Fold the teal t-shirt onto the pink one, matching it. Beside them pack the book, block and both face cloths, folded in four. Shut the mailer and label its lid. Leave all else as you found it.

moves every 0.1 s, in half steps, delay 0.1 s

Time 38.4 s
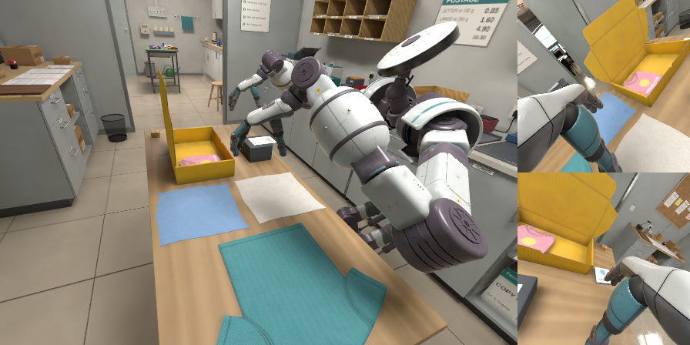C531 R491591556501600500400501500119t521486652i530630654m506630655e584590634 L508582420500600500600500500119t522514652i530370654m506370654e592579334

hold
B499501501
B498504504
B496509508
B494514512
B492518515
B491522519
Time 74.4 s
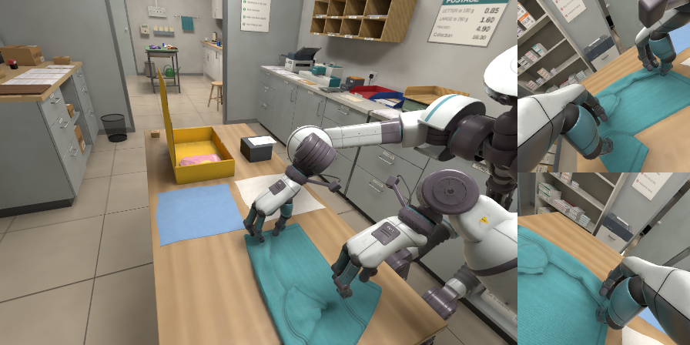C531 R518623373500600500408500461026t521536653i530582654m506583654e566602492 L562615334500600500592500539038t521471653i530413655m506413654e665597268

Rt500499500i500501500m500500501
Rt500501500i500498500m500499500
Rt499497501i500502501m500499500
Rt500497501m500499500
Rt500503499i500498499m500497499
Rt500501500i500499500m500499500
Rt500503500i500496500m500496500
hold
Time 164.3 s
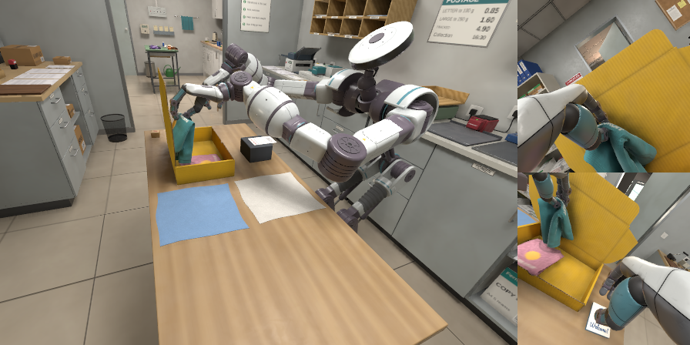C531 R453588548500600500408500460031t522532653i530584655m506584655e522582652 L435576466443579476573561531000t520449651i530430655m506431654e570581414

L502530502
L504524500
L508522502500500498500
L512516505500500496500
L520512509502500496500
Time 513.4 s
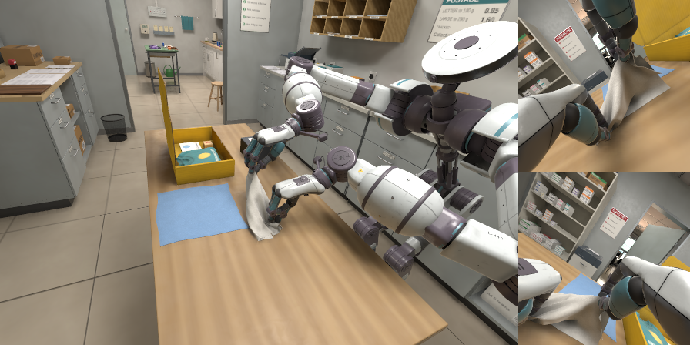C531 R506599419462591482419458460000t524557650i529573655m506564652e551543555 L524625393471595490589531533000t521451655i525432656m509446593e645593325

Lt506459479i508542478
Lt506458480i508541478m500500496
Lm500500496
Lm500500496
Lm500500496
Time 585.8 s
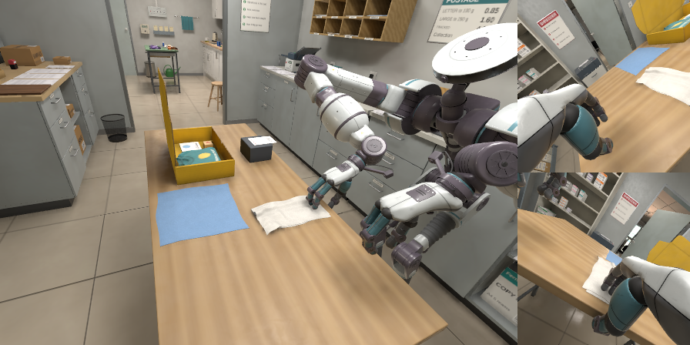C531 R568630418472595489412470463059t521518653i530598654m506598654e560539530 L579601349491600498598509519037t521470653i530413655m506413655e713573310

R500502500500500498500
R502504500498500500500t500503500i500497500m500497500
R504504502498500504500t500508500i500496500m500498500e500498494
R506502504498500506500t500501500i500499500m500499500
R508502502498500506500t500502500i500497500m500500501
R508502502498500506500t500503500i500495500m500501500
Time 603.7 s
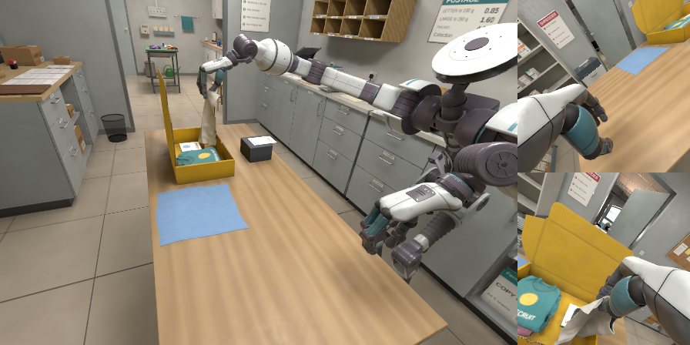C531 R451568518477597493407476471000t520551653i531566655m505563656e579546594 L579601349491600498598509519037t521470653i530413655m506413655e713572310

R498516500
R496518500
R494518498
R492518498
R492516496500500502500
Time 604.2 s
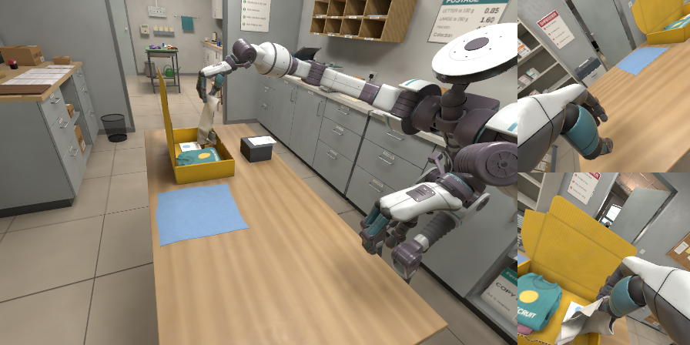C531 R450573518477597493407476472000t520551653i531566655m505563656e579548594 L579601349491600498598509519037t521470653i530413655m506413655e713572310

R490516495500498502500
R486516495500498502500
R482516493498498502500
R482516491498498504500
R482516493500498504500
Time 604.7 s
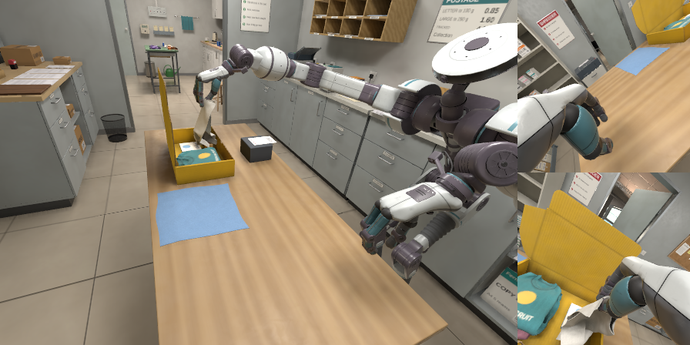C531 R446577516476597492408475470000t520551653i531566655m505563656e577550592 L579601349491600498598509519037t521470653i530413655m506413655e713572310

R480516493500498502500
R480516491500498502500
R482516491500498504500
R482518493498498504500e494504494
R482518493498498504500e493502490
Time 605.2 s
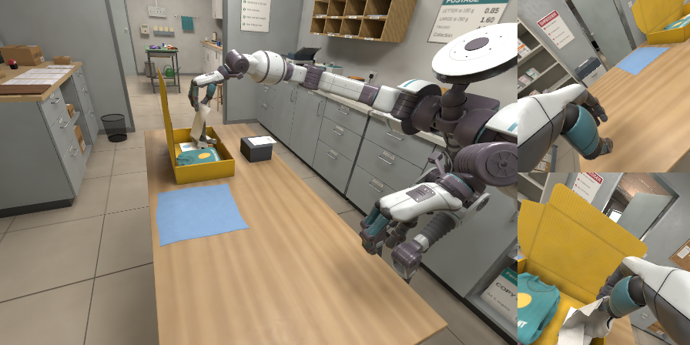C531 R441582514473596491409472468000t520551653i531566655m505563656e575552589 L579601349491600498598509519037t521470653i530413655m506413655e713572310

R482516493498498504500
R482518491500498504500
R482518491500498504500
R482518493498498504500
R482518493498498504500
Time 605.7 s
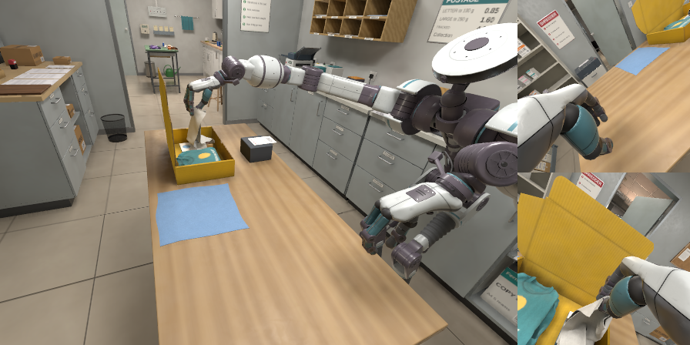C531 R436587512471595489411469467000t520551653i531566655m505563656e573554586 L579601349491600498598509519037t521470653i530413655m506413655e713572310

R480518491500498504500
R480516491500500504500
hold
R496502500500500502500
hold
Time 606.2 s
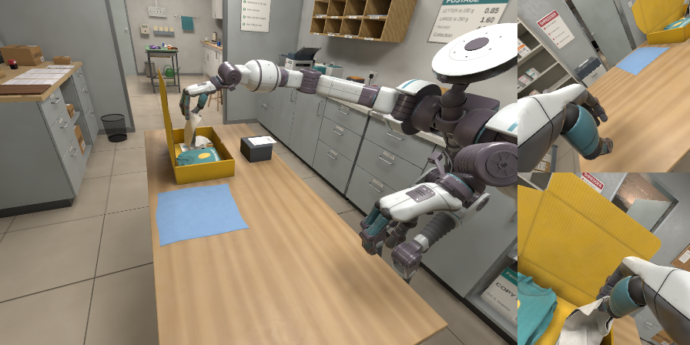C531 R432591510469594488412467467000t520551653i531566655m505563656e571556583 L579601349491600498598509519037t521470653i530413655m506413655e713572310

hold
hold
hold
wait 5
R508486502498498500500
R516470507
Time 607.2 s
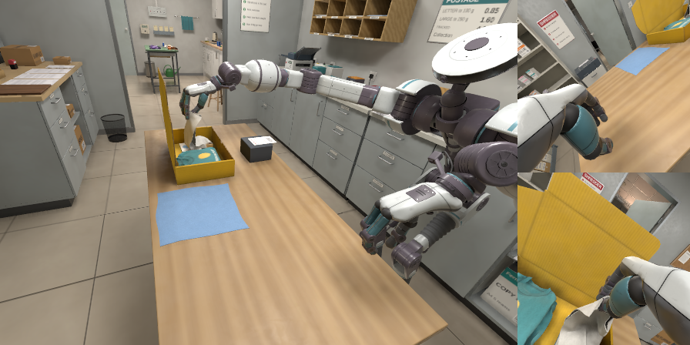C531 R432590510468594488412466466000t520551653i531566655m505563656e571556583 L579601349491600498598509519037t521470653i530413655m506413655e713572310

R520460509500498502500
R520460507500498502500e513484519 Le500498500
R516460507500498502500e509482515
R514458507498496502500e509486515
R514460507
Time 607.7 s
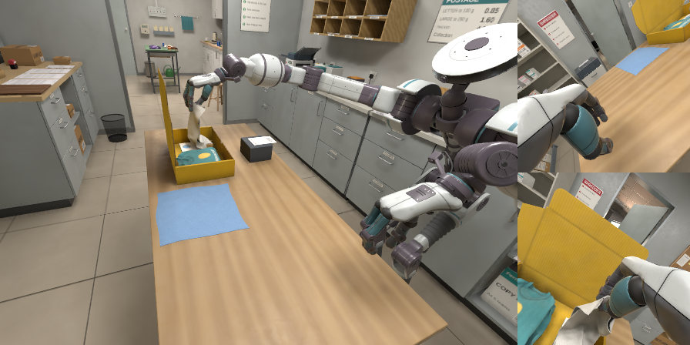C531 R436580512467593487413464465000t520551653i531566655m505563656e574553587 L579601349491600498598509519037t521470653i530413655m506413655e714572310

R514456507498498502500
R514452507498498506500
R514448509498500508500
R511442511498500508500
R511438511496500508500e509482513
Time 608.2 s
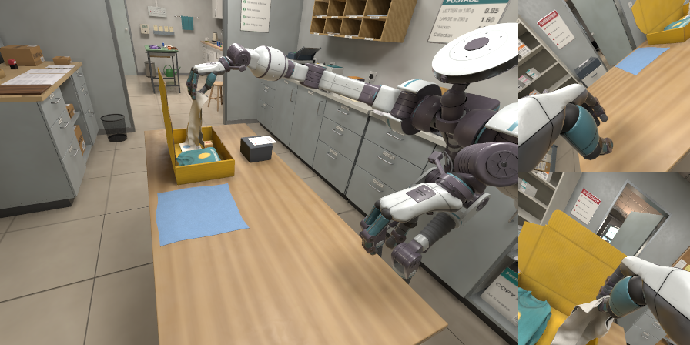C531 R440568514463592485416460464000t520551653i531565655m505563656e577551592 L579601349491600498598509519037t521470653i530413655m506413655e714572310

R509442513496500508500e513482515
R509448515496500508500
R507460514496500508500
R505474516498500508500
R499490526497500510500
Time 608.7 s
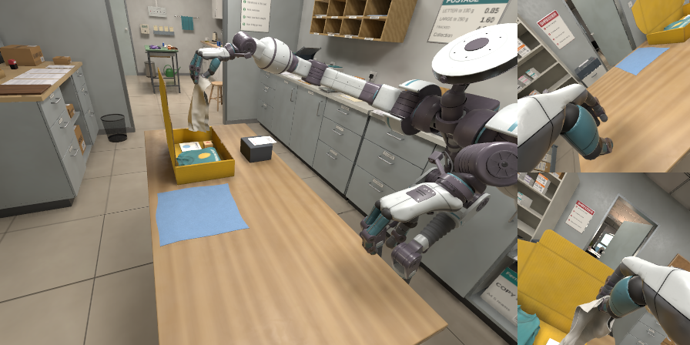C531 R442553517456588481419452466000t520551653i531565655m505563656e580548596 L579601349491600498598509519037t521470653i530413655m506413655e713572310

R492498540495500510500
R485502557495500510500
R480504571495500510500e520516527
R475506581495500510500e519516525
R473502583495498512500e513514519
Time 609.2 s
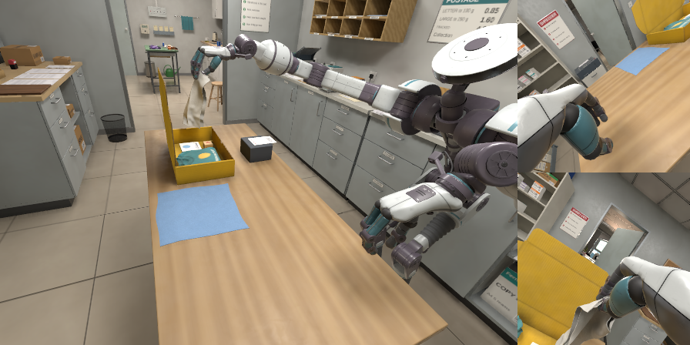C531 R439552529449583479423444468000t520551653i531565655m505563656e584551602 L579601349491600498598509519037t521470653i530413655m506413655e714572310

R473506581495500512500e515514519
R478506573495500512500
R485502557495500510500
R491508544495500510500
R499514526496500508500
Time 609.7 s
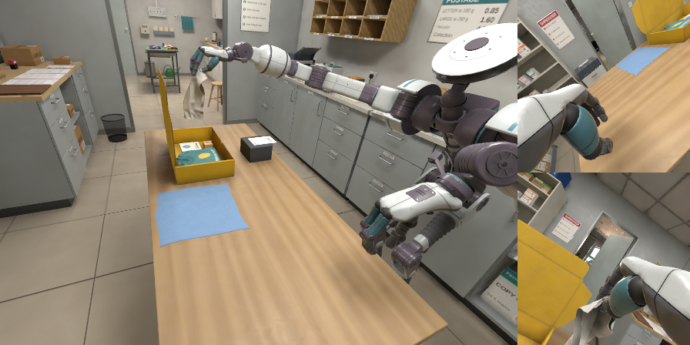C531 R433553549441577475429436470000t520551653i531565655m505563656e587555606 L579601349491600498598509519037t521470653i530413655m506413655e714572310

R501528514498500504500
R504542508498500504500
R506558506
R506566506498500504500
R506570506
